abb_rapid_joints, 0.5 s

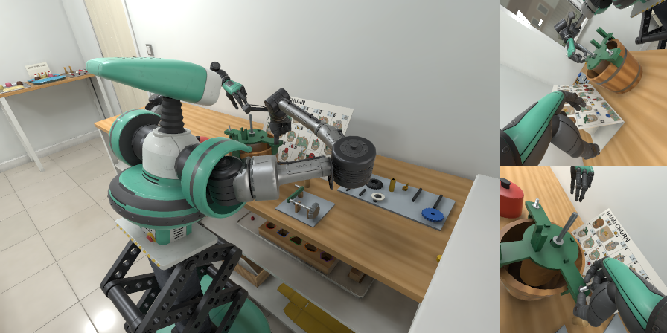R joints 110 53 -79 126 77 -72 41, 471 -61 197, 2 -1 -100, 81 58 1, 11, tips 18 29 107, 18 65 108, 7 44 73, -10 41 63, -22 41 57. L joints 108 46 -78 48 135 -95 -100, 628 284 223, 23 -29 -93, 27 94 -23, 76, tips 16 -1 124, 24 -93 126, 6 -92 125, -10 -40 66, -21 -39 60. Torso joints 153. Base. Camera -267 -662 669, 60 61 -52, 68 -73 -9
T_ROB_R: MoveAbsJ [109.8,52.5,-78.9,126.0,77.3,-71.9,40.6], vmax, fine, tool0;
T_ROB_R: g_MoveTo 10.9;
T_ROB_R: Set_thumb [17.9,28.7,106.6];
T_ROB_R: Set_index [17.5,65.5,108.2];
T_ROB_R: Set_middle [6.5,43.7,73.2];
T_ROB_R: Set_ring [-10.2,41.3,63.4];
T_ROB_R: Set_little [-22.0,40.5,57.5];
T_ROB_L: MoveAbsJ [107.6,46.4,-78.1,48.2,135.0,-95.0,-100.3], vmax, fine, tool0;
T_ROB_L: g_MoveTo 76.3;
T_ROB_L: Set_thumb [15.5,-1.1,124.5];
T_ROB_L: Set_index [23.8,-92.5,125.6];
T_ROB_L: Set_middle [6.2,-92.4,125.4];
T_ROB_L: Set_ring [-10.0,-40.1,65.8];
T_ROB_L: Set_little [-21.2,-38.8,60.0];
Set_torso [153.1];
Set_base [0.0,0.0,0.0];

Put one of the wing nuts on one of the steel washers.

T_ROB_R: MoveAbsJ [112.3,52.2,-75.4,123.0,82.7,-74.9,37.1], vmax, fine, tool0;
T_ROB_R: Set_thumb [17.1,28.5,106.6];
T_ROB_R: Set_middle [5.7,43.7,74.3];
T_ROB_R: Set_ring [-10.2,41.3,65.4];
T_ROB_R: Set_little [-21.1,39.5,59.0];
T_ROB_L: g_MoveTo 76.1;
T_ROB_L: Set_thumb [15.5,-1.4,124.5];
T_ROB_L: Set_middle [6.2,-92.7,125.4];
T_ROB_L: Set_ring [-10.1,-40.2,66.0];
T_ROB_L: Set_little [-20.9,-38.7,59.9];
Set_base [0.0,0.1,0.0];
